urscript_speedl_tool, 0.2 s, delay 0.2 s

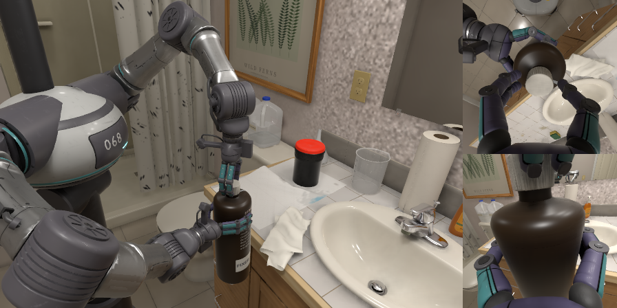R 6 398 510, 66 0 75, 75 0 -66, 70, tips 0 -40 96, 8 41 97, -8 41 97. L 4 332 510, 0 100 0, 33 0 94, 41, tips 0 26 96, 8 -26 97, -8 -26 97. Camera 654, 0 46 89, 100 -1 0

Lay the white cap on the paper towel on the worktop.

speedl(in_tool([0.000, 0.000, 0.000, 0.00, 0.00, 0.00]), a=5) # right
rq_move(84) # right
set_thumb([0.000, 0.000, 0.000]) # right
set_index([0.000, 0.000, 0.000]) # right
set_middle([0.000, 0.000, 0.000]) # right
speedl(in_tool([0.000, 0.001, -0.006, 0.00, 0.00, 1.28]), a=5) # left
rq_move(129) # left
set_thumb([0.000, 0.000, 0.000]) # left
set_index([0.000, 0.000, 0.000]) # left
set_middle([0.000, 0.000, 0.000]) # left
